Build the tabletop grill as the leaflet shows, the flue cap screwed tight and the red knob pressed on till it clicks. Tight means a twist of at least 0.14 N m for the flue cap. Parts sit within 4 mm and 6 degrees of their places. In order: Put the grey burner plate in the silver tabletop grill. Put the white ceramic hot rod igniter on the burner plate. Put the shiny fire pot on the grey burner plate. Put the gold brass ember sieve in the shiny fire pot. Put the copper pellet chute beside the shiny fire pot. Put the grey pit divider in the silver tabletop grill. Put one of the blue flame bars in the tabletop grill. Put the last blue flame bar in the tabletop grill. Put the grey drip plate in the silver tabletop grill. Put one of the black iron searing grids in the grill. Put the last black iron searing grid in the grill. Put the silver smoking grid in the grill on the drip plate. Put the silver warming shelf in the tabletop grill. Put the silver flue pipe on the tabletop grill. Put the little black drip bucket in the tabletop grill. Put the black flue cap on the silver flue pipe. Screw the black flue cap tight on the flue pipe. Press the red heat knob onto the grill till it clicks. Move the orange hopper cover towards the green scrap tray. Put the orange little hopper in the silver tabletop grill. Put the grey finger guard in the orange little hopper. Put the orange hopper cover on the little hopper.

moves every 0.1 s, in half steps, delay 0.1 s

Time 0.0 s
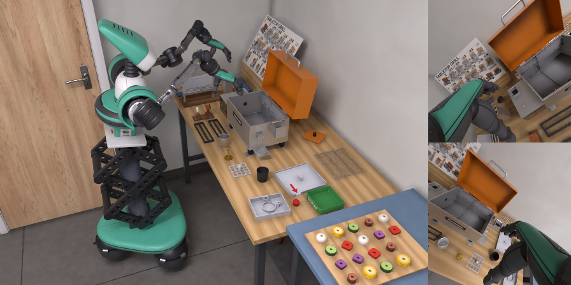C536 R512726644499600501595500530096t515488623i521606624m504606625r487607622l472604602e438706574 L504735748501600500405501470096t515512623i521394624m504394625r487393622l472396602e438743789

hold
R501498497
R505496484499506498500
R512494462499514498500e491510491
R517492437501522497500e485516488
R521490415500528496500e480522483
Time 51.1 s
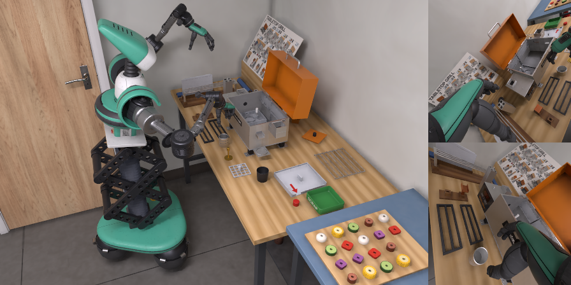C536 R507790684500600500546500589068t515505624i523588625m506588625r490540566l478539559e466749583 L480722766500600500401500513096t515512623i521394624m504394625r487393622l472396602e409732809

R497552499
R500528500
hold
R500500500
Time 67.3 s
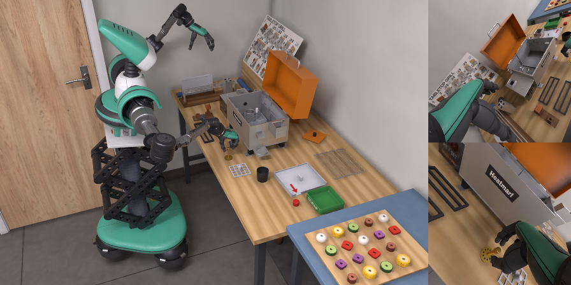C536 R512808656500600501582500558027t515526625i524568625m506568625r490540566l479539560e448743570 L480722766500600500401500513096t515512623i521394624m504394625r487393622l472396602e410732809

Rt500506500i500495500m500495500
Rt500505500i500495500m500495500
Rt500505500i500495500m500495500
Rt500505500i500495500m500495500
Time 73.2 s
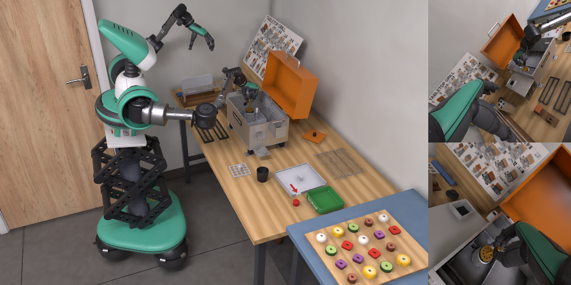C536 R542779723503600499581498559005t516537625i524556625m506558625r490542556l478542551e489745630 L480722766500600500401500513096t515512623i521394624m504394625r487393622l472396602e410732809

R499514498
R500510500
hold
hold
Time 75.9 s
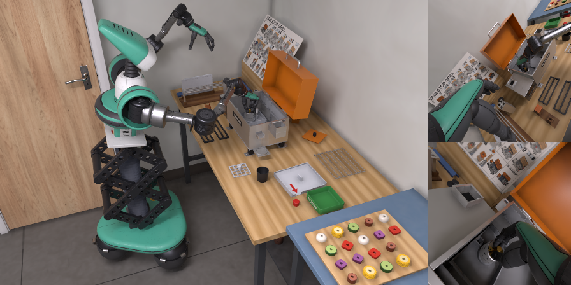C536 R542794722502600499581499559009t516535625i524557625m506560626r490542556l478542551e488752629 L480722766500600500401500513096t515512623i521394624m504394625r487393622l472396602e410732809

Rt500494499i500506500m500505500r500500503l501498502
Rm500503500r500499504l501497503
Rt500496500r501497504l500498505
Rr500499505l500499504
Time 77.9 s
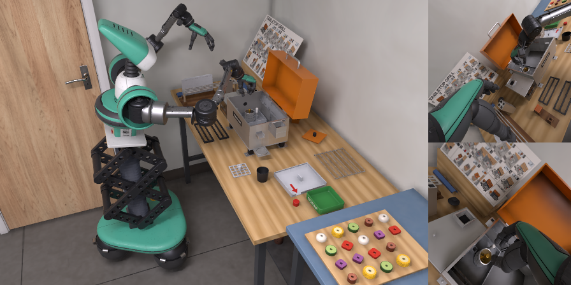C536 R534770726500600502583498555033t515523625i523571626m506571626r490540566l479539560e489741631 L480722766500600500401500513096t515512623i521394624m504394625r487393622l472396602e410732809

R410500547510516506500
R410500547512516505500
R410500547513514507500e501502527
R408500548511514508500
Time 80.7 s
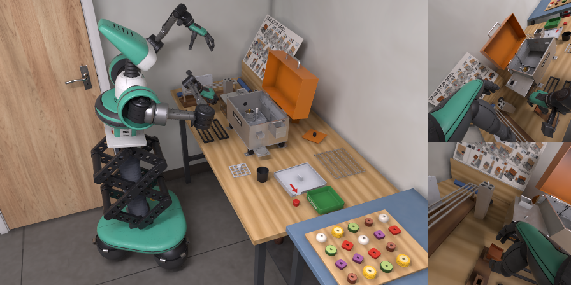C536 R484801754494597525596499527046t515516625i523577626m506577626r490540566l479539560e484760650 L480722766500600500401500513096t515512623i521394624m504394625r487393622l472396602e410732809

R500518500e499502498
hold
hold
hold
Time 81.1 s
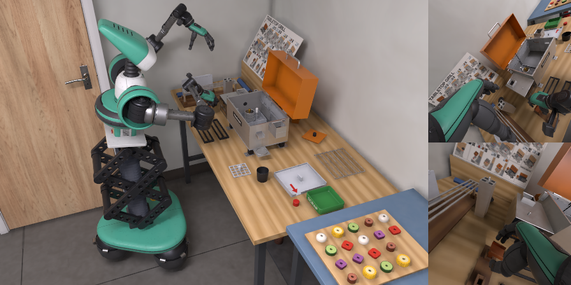C536 R484803754494597525596499527046t515516625i523577626m506577626r490540566l479539560e484760650 L480722766500600500401500513096t515512623i521394624m504394625r487393622l472396602e410732809

Rt500506500i500494500m500495500
hold
Rt500506500i500494500m500495500
Rt500505500i500493500m500494500
Rt500505500i500493500m500495500
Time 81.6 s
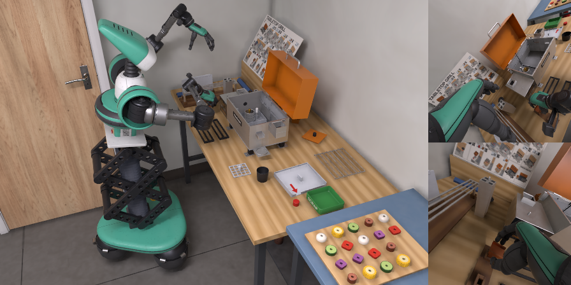C536 R484803754494597525596499527032t515523625i523570626m506571626r490540566l479539560e484760650 L480722766500600500401500513096t515512623i521394624m504394625r487393622l472396602e410732809

Rt500505500i500493500m500494500
Rt500505500i500493500m500494500
Rt500500499i500498500m500494500
Rt500506499i500496499m500498499
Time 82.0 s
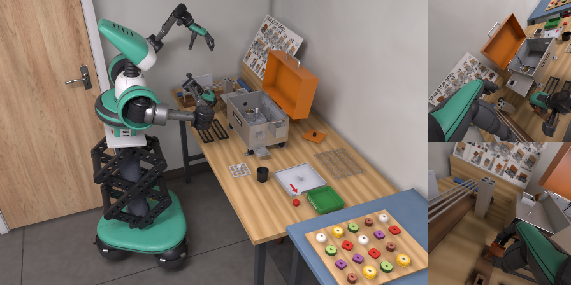C536 R484803754494597525596499527025t515525625i524564627m506566626r490540566l479539560e484760650 L480722766500600500401500513096t515512623i521394624m504394625r487393622l472396602e410732809

Rt501515496i499493497m500496497r500500498l500501498
R500494500t502524493i499489496m500493496r500500497l501500497
R500480500t503524492i498488496m499491496l501501497
R499470498t503523493r500500497l501501497
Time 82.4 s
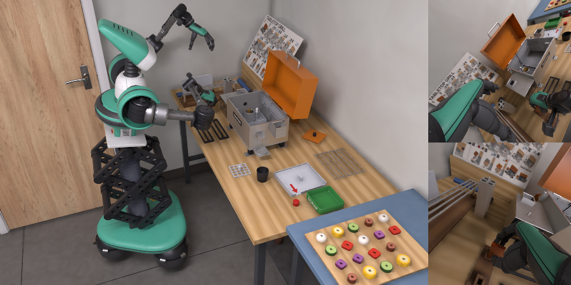C536 R484802754494597525596499527023t515527624i524564626m507565625r490540563l479539557e484759650 L480722766500600500401500513096t515512623i521394624m504394625r487393622l472396602e410732809

R499468498m499490496r500500497
R500474500i498487496l500500498
Rr500500497l500500498
R500496500
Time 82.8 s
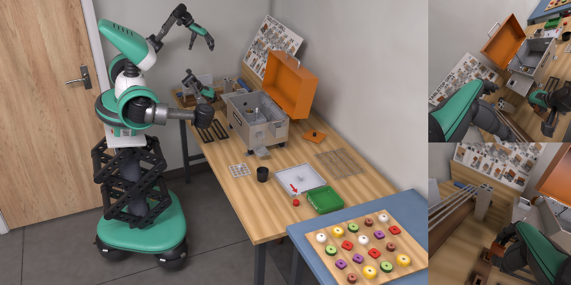C536 R484797754494596525596499527023t515527624i524564626m506565625r490540561l479540555e485758651 L480722766500600500401500513096t515512623i521394624m504394625r487393622l472396602e410732809

Rr500501497l500501498
hold
R499486498
R500464496r500501498l500501498
R506436490e510468493
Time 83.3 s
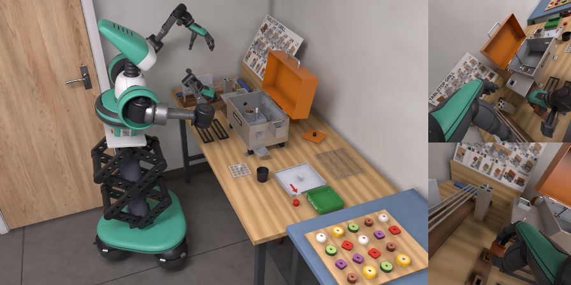C536 R484795753494597525596499527023t515527624i524564626m506565625r490541557l478541552e485756651 L480722766500600500401500513096t515512623i521394624m504394625r487393622l472396602e410732809

R512412480e512456485
R517396468500498500500e512454476
R522392459e512456467
R526396455501498502500e511458465
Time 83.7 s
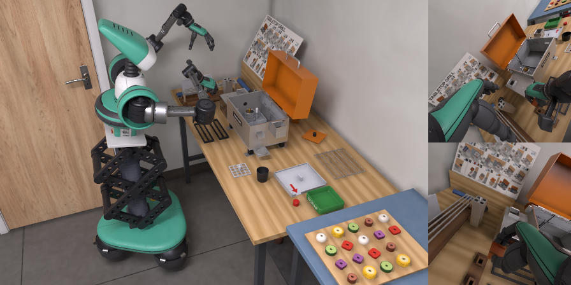C536 R487780750494597525596499527023t515527624i524564626m506565625r490542556l478542551e487750648 L480722766500600500401500513096t515512623i521394624m504394625r487393622l472396602e409732809

R529398453501498502500e508458464
R536404456501496502500e505462463
R544414459
R558432465500498500500
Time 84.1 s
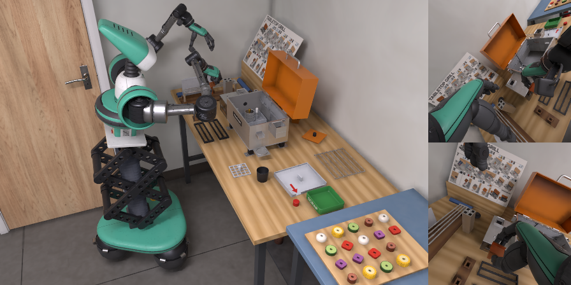C536 R494756739493596526596499529023t515527624i524564626m506565625r490542556l478542551e489739639 L480722766500600500401500513096t515512623i521394624m504394625r487393622l472396602e410732809

R571448472500498500500
R587466477
R601480481501498502500
R607494484503498501500
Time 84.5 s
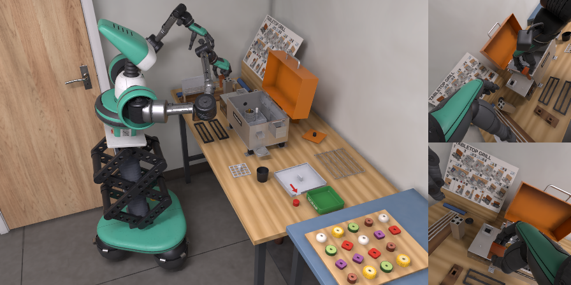C536 R508747734492596526595500531023t515527624i524564626m506565625r490542556l478542551e489737635 L480722766500600500401500513096t515512623i521394624m504394625r487393622l472396602e410732809

R606502487502498499500e500498500
R596516490502498499500e500498500
R579528492502498499500e500506500
R561546495e500522500
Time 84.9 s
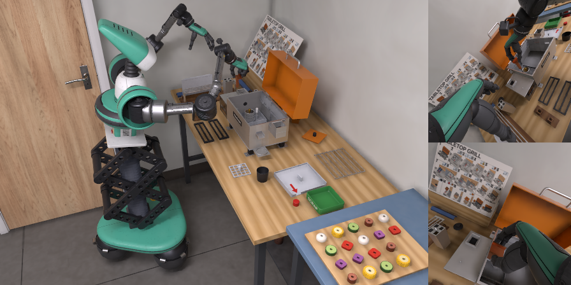C536 R532748732490596526595501533023t515527624i524564626m506565625r490542556l478542551e489737635 L480722766500600500401500513096t515512623i521394624m504394625r487393622l472396602e410732809

R544560497
R526576498
R512584498
R504590500
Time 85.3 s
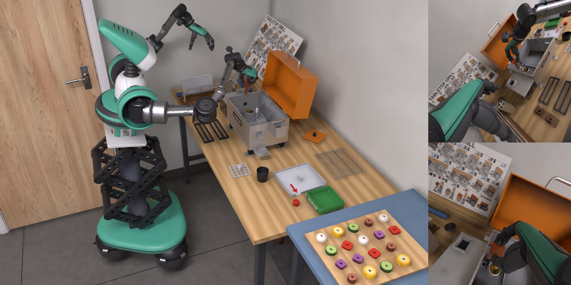C536 R539760731490596527594501533023t515527624i524564626m506565625r490542556l478542550e489742635 L480722766500600500401500513096t515512623i521394624m504394625r487393622l472396602e410732809

R501594502
R500586500e494534489
R500566500
R500540500499500498500
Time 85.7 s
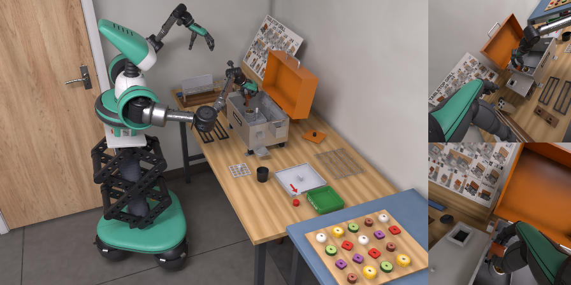C536 R540780731490596527594500533023t515527624i524564626m506565625r490542556l478542551e488752632 L480722766500600500401500513096t515512623i521394624m504394625r487393622l472396602e409732809

hold
hold
hold
hold
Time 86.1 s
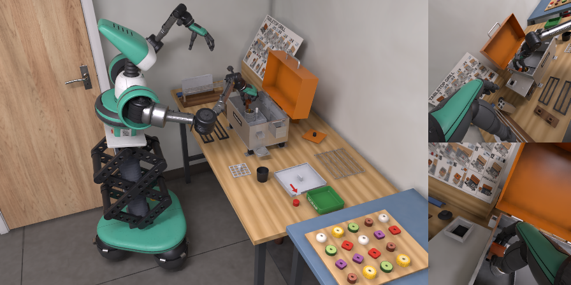C536 R540784731491596526594500533023t515527624i524564626m506565625r490542556l478542551e487753632 L480722766500600500401500513096t515512623i521394624m504394625r487393622l472396602e409732809

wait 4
Rt504523493m500491497r499501500
hold
hold
R497506499
R496514497
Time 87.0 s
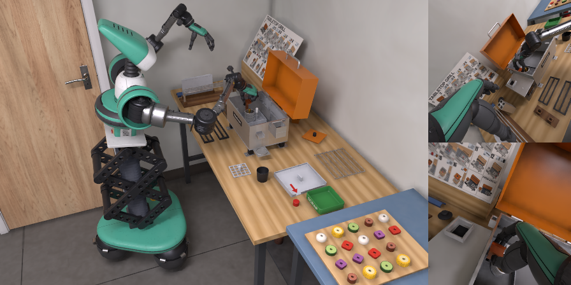C536 R540784731491596526594500533023t515527624i524564626m506565625r490543556l478542550e487753632 L480722766500600500401500513096t515512623i521394624m504394625r487393622l472396602e409732809

R496518497
R497516499
R500514500
R500514500
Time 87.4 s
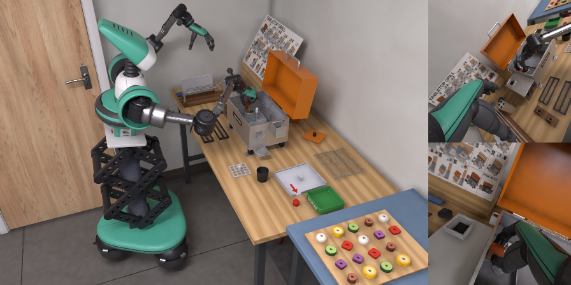C536 R539787731491596526594500533023t515527624i524564626m506565625r490543556l478542550e487755631 L480722766500600500401500513096t515512623i521394624m504394625r487393622l472396602e409732809

R500510500
hold
hold
hold
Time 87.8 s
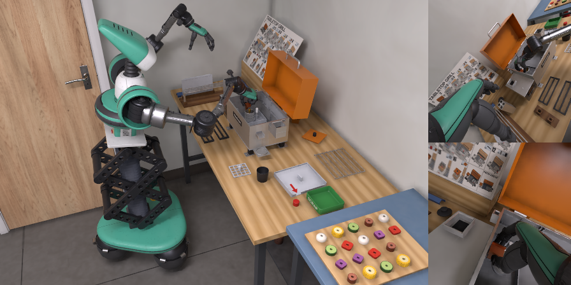C536 R540789731491596526594500533023t515527624i524564626m506565625r490543556l478542550e487756631 L480722766500600500401500513096t515512623i521394624m504394625r487393622l472396602e409732809

hold
R500504500
R500512500
R499516498
R499514498
hold
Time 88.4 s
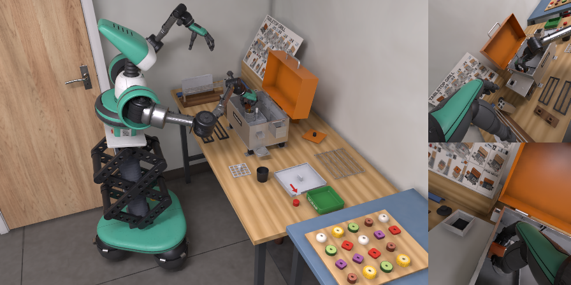C536 R540792731491596526594500533023t515527624i524564626m506565625r490543556l478542550e487757631 L480722766500600500401500513096t515512623i521394624m504394625r487393622l472396602e409732809

R500502500
hold
hold
Rt502517495i499490497m500493498
Rt501506499i500496499m500498499
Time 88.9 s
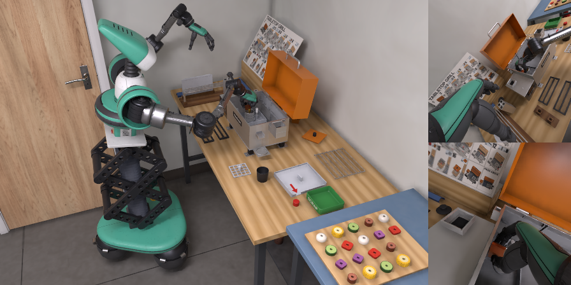C536 R540792731491596527594500533023t515527624i524564626m506565625r490543556l478542550e486757631 L480722766500600500401500513096t515512623i521394624m504394625r487393622l472396602e409732809

Rt500499500i500501500m500501500
Rt500499500m500501500
Rt500499500i499502500m500502500
Rt500498500i500502500m500502500
Rt500496500i500506500m500505500r500499501l500499501
Rt500497500m500503500r501497503l501497503
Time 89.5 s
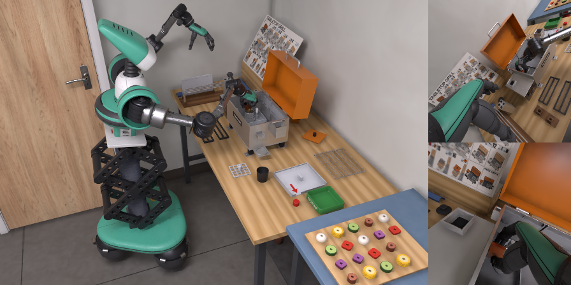C536 R540792731491596527594500533028t515524625i524567626m507568625r490543556l478542550e486757631 L480722766500600500401500513096t515512623i521394624m504394625r487393622l472396602e409732809

Rt500499500i500503500r500498506l500499504
Rr500499504l501498504
R498496501r500500503l501499505
R498484501r500500502l501499504
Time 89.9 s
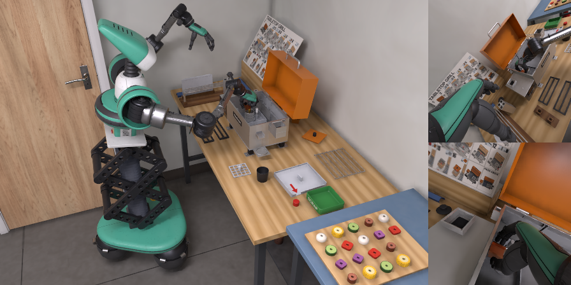C536 R540792731491596527594500533034t515522625i524571626m507571625r490540561l478539555e486757631 L480722766500600500401500513096t515512623i521394624m504394625r487393622l472396602e409732809

R500464500i500500499r500500502
R499440498r500500502
R497420499r500500502l500500501e508462503
R496410500r500500502l500500501e510456506
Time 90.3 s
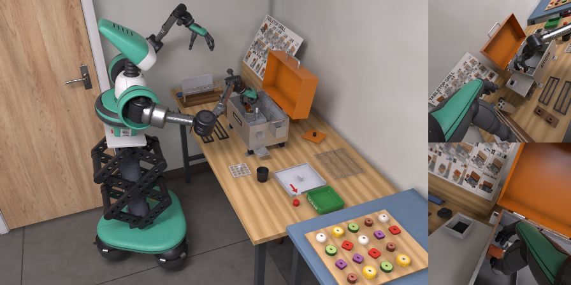C536 R540786731491596527594500533034t515522625i524571625m507571625r490540563l479539558e487755631 L480722766500600500401500513096t515512623i521394624m504394625r487393622l472396602e409732809

R497414499r500500502e506460508
R498446501
R500478500
hold
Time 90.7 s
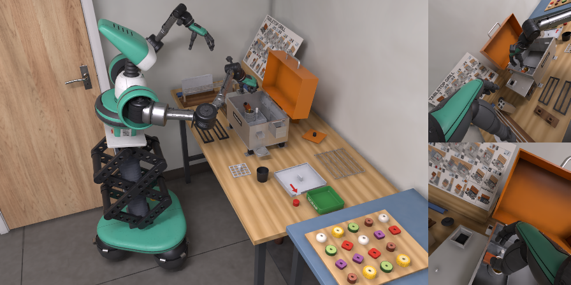C536 R539769731491596526594500533034t515522625i524571625m507571625r490540566l479539559e488747633 L480722766500600500401500513096t515512623i521394624m504394625r487393622l472396602e409732809

hold
hold
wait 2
Lr500502500
Li501500500m501500500r500520501l501508504
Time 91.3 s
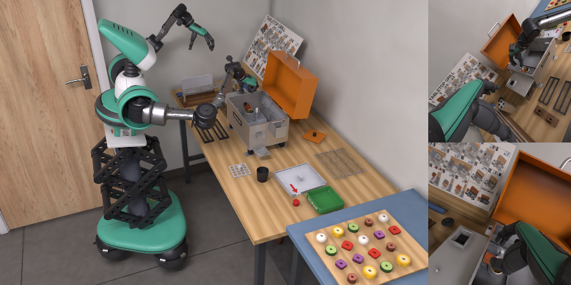C536 R539769731491596526594500533034t515522625i524571625m507571625r490540566l479539559e489747633 L480722766500600500401500513096t515512623i521394624m504394625r487393622l472396602e409732809

Li502500500r501552487l503537506
Li502500500m502500500r502563457l507561486
Lr502543447l506555457
Lr502515460l505527453
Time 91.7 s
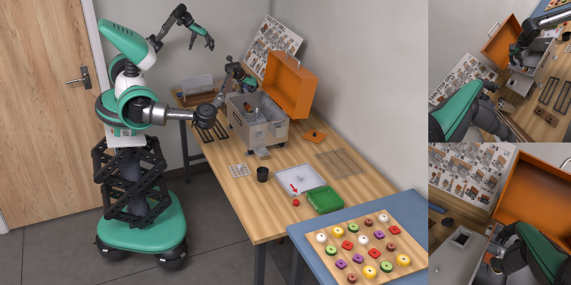C536 R539770731491596526594500533034t515522625i524571625m507571625r490540566l479539559e489747633 L480722766500600500401500513096t515512623i523395624m505394625r488445608l474434608e409732809

Li501500500r501501486
Lr500500498l500499493
R499496498 Lt500498501i500506501m500503500r500500497l500499497
R498480496 Lt500492501i500511501m500508500l500500498
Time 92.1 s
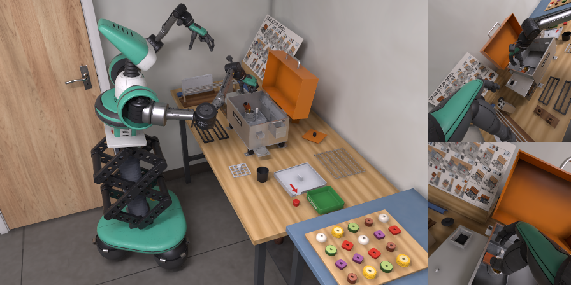C536 R539770731491596526594500533034t515522625i524571625m507571625r490540566l479539559e489747633 L480722766500600500401500513096t515512623i524395624m506394625r490460569l479461561e409732809

R494462489 Lt500489501i500514501m500512500
R483446473499498498500 Lt500488501i500512500m500512500
R474442450497496499500 Lt500488500i500511500m500512500
R465446430495494498500 Lt500488500i500511500m500512500
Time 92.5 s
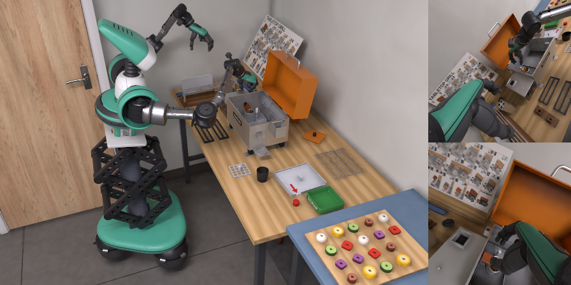C536 R537761727492596526594499534034t515522625i524571625m507571625r490540566l479539559e489744628 L480722767500600500401500513076t515500625i524411626m506407625r490460566l479461559e409732809

R460456419495492498500 Lt500488500i500512500m500512500
R455464411494492497500e484486422 Lt500488500i500511500m500512500
R453468407492492497500e478486415 Lt500489500i500512500m500512500
R452468405492492497500 Lt500490500i500506500m500512500
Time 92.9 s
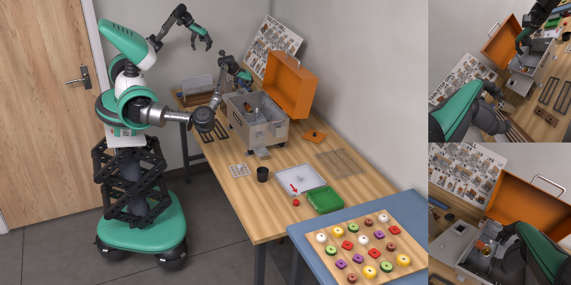C536 R530753712493597523593498537034t515522625i524571625m507571625r490540566l479539559e487742617 L480722766500600500401500513050t515487625i524424626m506420625r490460566l479461559e409732809

R451470406493490499500 Lt500491500i500506500m500505500
R451468406493490499500 Lt500497500m500505500
R451470403493492499500 Lt500496500
R452470405493492499500 Lt500497499i500503499m500503499
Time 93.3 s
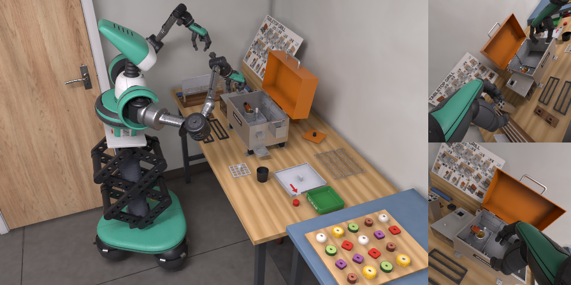C536 R520746690494598517590498543034t515522625i524571625m507571625r490540566l479539559e478740596 L480722766500600500401500513030t515476625i524432626m506431625r490460566l479461559e410732809

R452470405493492499500 Lt501487497i499506498m500506498r500499498l500499498
R452468405492490497500 Lt500498500i500501500m500501500r500499500l501500500
R452468405492490497500 Lt499502501i500498501m500499501l500500501
R451468406493492499500 Lr500500501
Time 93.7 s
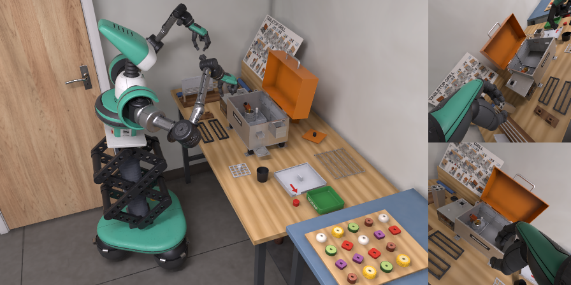C536 R512741672495599513588498548034t515522625i524571625m507571625r490540566l479539559e469738585 L480722766500600500401500513017t516468623i523437624m506436624r490460565l479461558e410732809

R451470406493492499500
R451470403493492499500 Lt500501500i500499500
R451470403493490499500
R451468406492490497500
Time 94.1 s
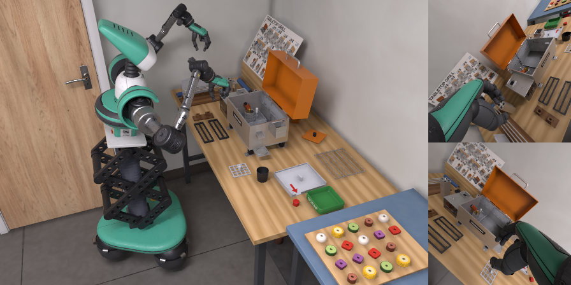C536 R502735653497600508585498553034t515522625i524571625m507571625r490540566l479539559e453735572 L480722766500600500401500513026t515474625i523433626m506433625r490460566l478461560e410732809

R451468406492492497500
R452468405495492498500
R454470409495492498500e416496481
R461474426495494498500
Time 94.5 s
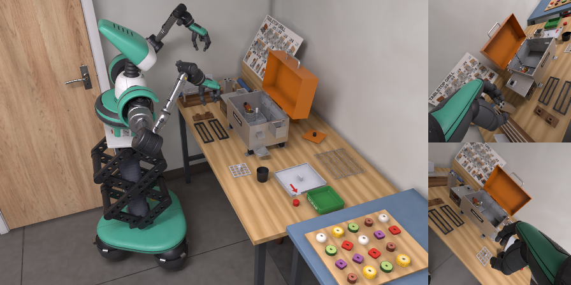C536 R493728633499600503582499558034t515522625i524571625m507571625r490540566l479539559e432732564 L480722766500600500401500513026t515474624i523433626m506433625r490460566l478461560e410732809

R473482444496496500500
R486492469
R494496489498498501500
hold
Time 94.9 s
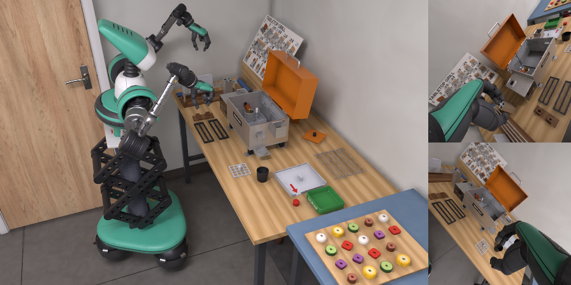C536 R486724620500600500580500560034t515522625i524571625m507571625r490540566l479539559e422732563 L480722766500600500401500513026t515474624i523433626m506433625r490460566l478461560e409732809

hold
B500500499
B503498491
B508494477
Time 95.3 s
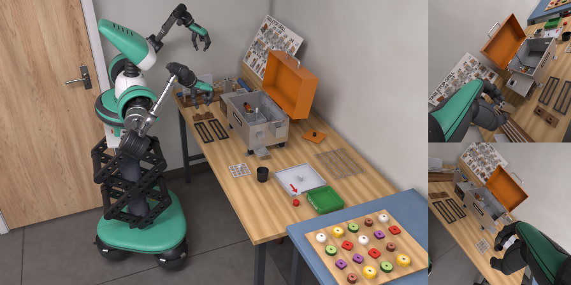C536 R486724620500600500580500561034t515522625i524571625m507571625r490540566l479539559e422732562 L480722766500600500401500514026t515474624i523433626m506433625r490460566l478461560e411732809

B513489461
R509504495 B517485447
B521482436
B523481429
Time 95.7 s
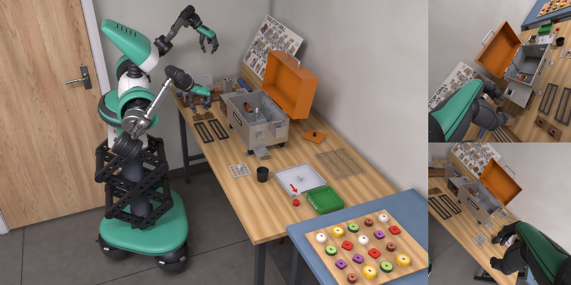C536 R485724605500600500587500550034t515522625i524571625m507571625r490540566l479539559e412732555 L497722751500600500403500526026t515474624i523433626m506433625r490460566l478461560e437732800

B523481428
B522481431
B520483438
B516486449
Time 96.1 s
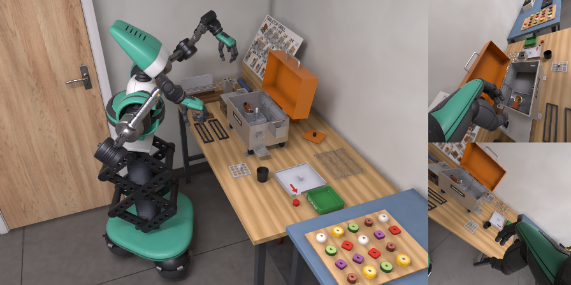C536 R478724581500600500595500532034t515522625i524571625m507571625r490540566l479539559e397732547 L519722722500600500411500545026t515474624i523433626m506433625r490460566l478461560e469732783

B512491464
B507495482
hold
hold
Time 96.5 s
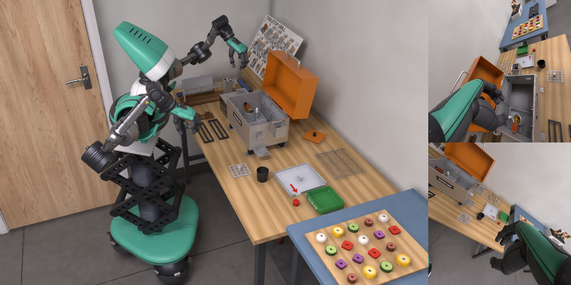C536 R474724571500600500597500523034t515522625i524571625m507571625r490540566l479539559e392732545 L527722707500600501415499552026t515474624i523433626m506433625r490460566l478461560e480732775

hold
hold
hold
hold
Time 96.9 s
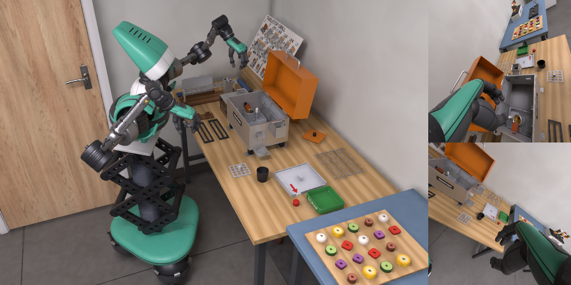C536 R474724572500600500597500523034t515522625i524571625m507571625r490540566l479539559e392732545 L527722708500600500415500552026t515474624i523433626m506433625r490460566l478461560e480732775

hold
hold
hold
hold
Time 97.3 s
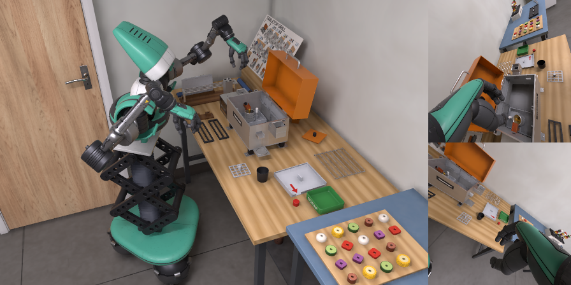C536 R474724572500600500597500523034t515522625i524571625m507571625r490540566l479539559e392732545 L527722708500600500415500552026t515474624i523433626m506433625r490460566l478461560e480732775

L489508517500504500500
L478516539500508500500
L463524567500512500500
L454532585500514500500
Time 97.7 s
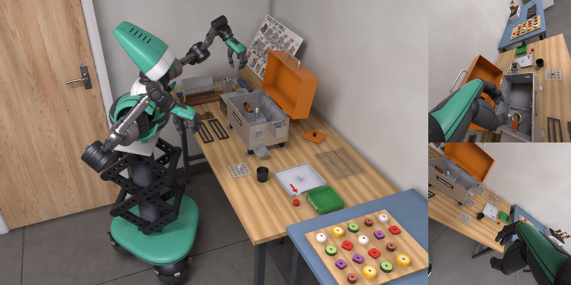C536 R474724571500600500597500523034t515522625i524571625m507571625r490540566l479539559e392732545 L525724711500600500416500554026t515474624i523433626m506433625r490460566l478461560e476734779

L449536592500516500500
L449536592498516501500
L448536591498516501500
L448536591500518500500
